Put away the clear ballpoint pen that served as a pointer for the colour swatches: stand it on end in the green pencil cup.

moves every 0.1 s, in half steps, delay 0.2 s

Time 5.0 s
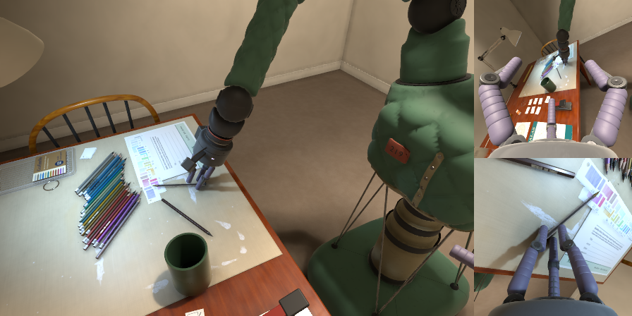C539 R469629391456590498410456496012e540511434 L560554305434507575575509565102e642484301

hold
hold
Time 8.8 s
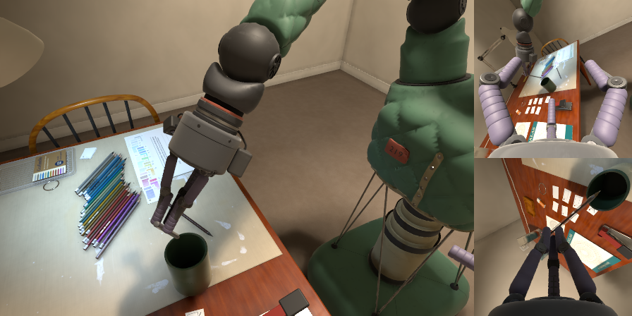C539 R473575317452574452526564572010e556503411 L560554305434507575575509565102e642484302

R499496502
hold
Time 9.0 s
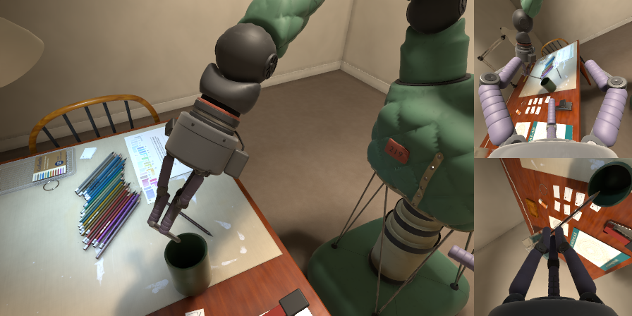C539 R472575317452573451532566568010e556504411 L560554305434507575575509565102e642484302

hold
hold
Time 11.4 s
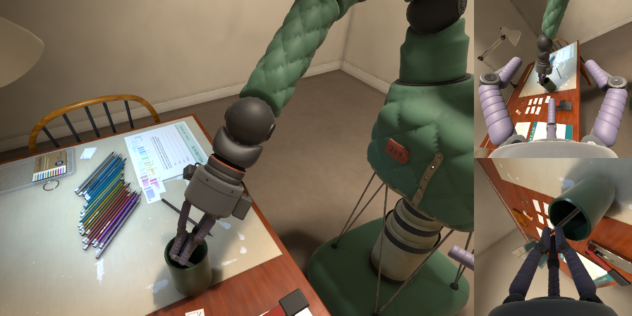C539 R474603322452573451534567567010e554518411 L560554305434507575575509565102e642484302

hold
R501496503500500500521
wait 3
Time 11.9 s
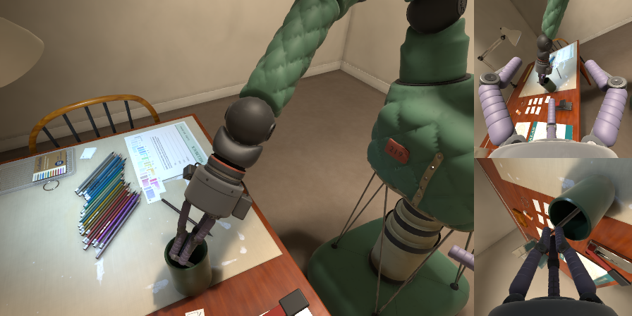C539 R474603322452573451534567567010e554518411 L560554305434507575575509565102e642484302

hold
hold
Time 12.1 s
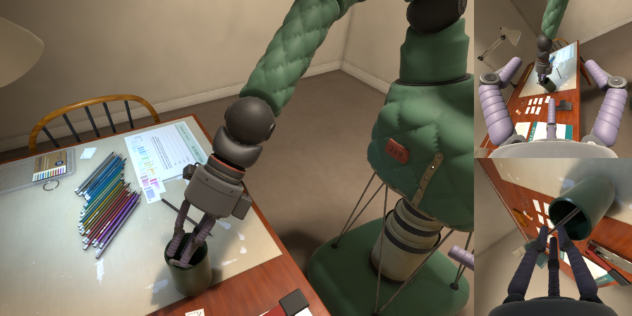C539 R474603322452573451534566567026e554518411 L560554305434507575575509565102e642484302

R504490506
R509478511
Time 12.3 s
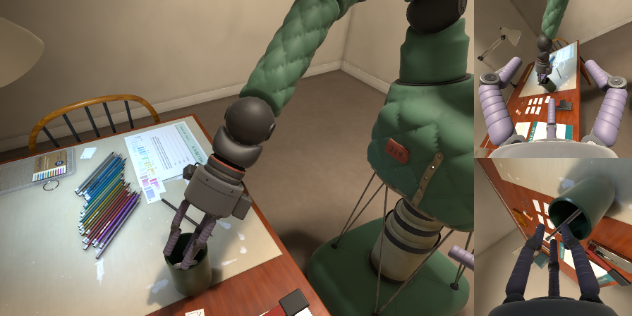C539 R474603322452573451534566567031e554518411 L560554305434507575575509565102e642484302

R517458518500500500510
R523440525
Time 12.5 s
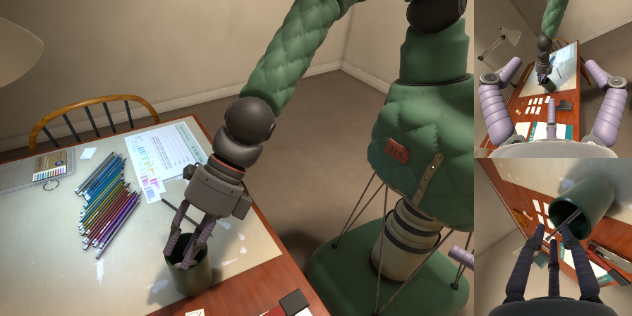C539 R474603322452573451534566567031e554517411 L560554305434507575575509565102e642484302

R532424532500500500540
R536412537
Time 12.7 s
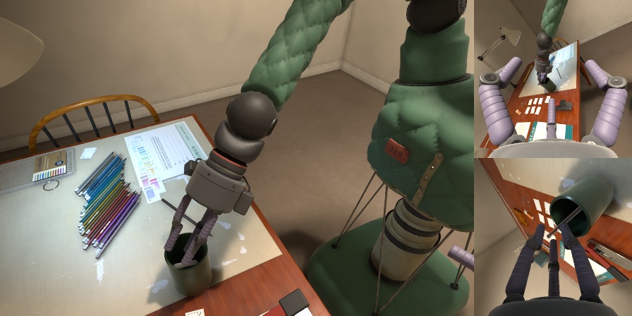C539 R475601323452573451534566567031e555515413 L560554305434507575575509565102e642484302

R537410540500500500540e537436546
R536414537500500500540
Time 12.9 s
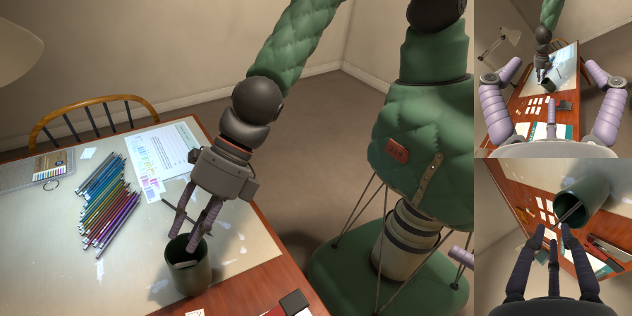C539 R477594326452573451534567567032e557510416 L560554305434507575575509565102e642484302

R532428532501500498540
R523442525
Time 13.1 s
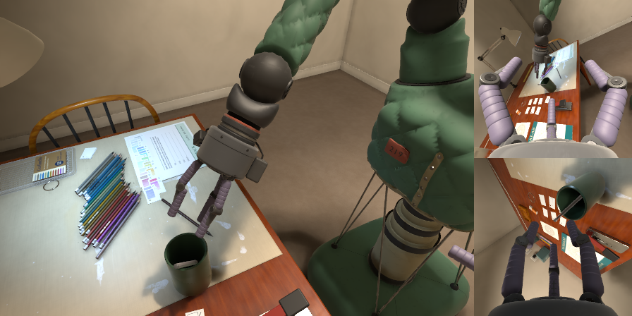C539 R480588328452573451534567566053e560503420 L560554305434507575575509565102e642484301

R515462518
R509478510
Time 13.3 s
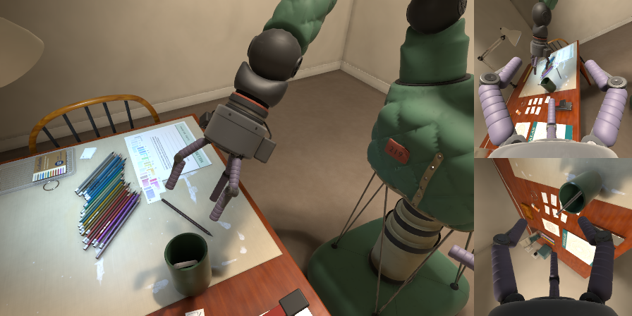C539 R483580332452573451534567566094e563499424 L560554305434507575575509565102e642484301

hold
hold
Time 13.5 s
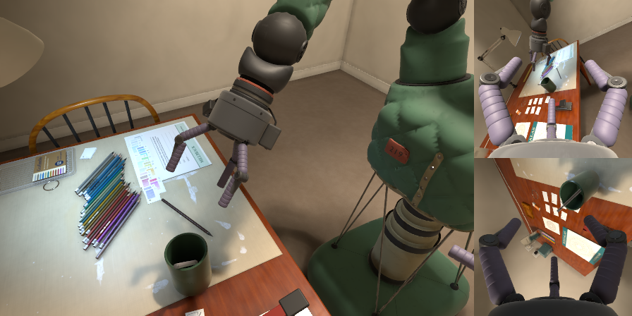C539 R485576333452573451534566567102e565496426 L560554305434507575575509565102e642484301

hold
hold
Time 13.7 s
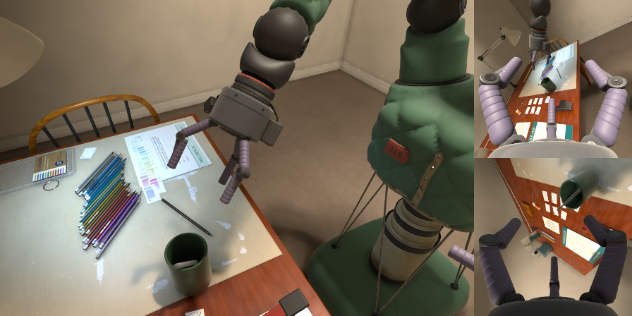C539 R485575334452573452534566567102e565495426 L560554305434507575575509565102e642484301

hold
hold
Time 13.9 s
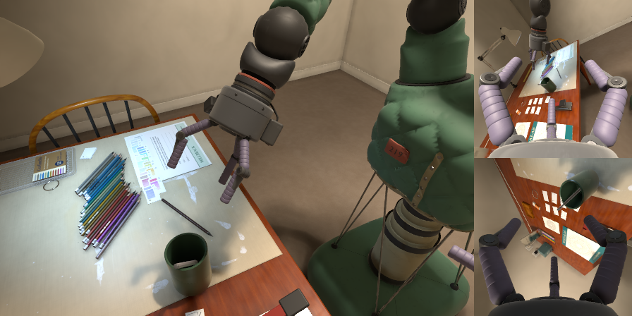C539 R485575334452573452534566567102e565495426 L560554305434507575575509565102e642484302

hold
hold
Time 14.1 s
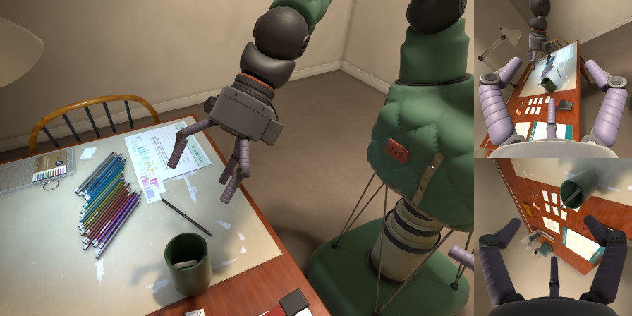C539 R485575334452573452534566567102e565495426 L560554305434507575575509565102e642484302

hold
hold
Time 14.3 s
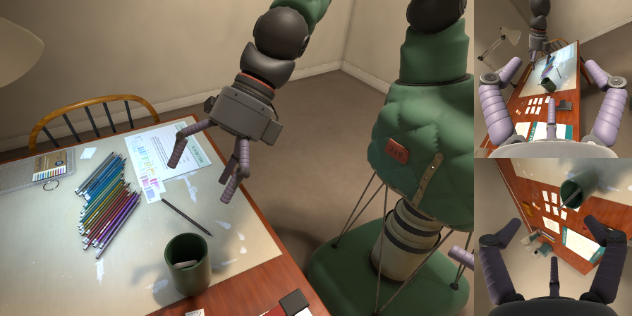C539 R485575334452573452534566567102e565495426 L560554305434507575575509565102e642484302

hold
hold
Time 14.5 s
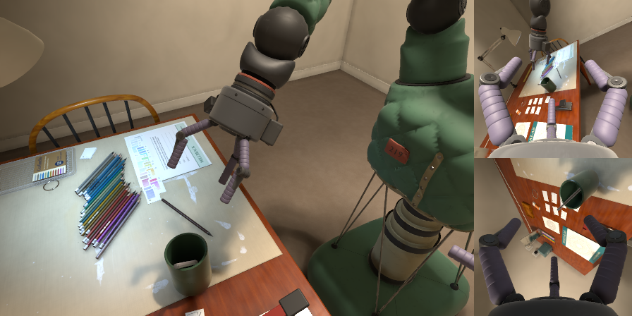C539 R485575334452573452534566567102e565495426 L560554305434507575575509565102e642484302

done
